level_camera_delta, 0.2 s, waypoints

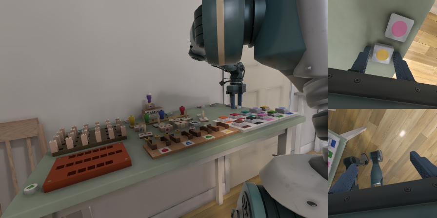R 717 -25 522, 0 100 0, 93 0 -36, 110. L 400 197 867, 0 100 1, 87 0 49, 48. Base. Camera 211, -2 20 98, 100 10 0

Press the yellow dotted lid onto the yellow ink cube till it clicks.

L500499500500500500500 B500500500
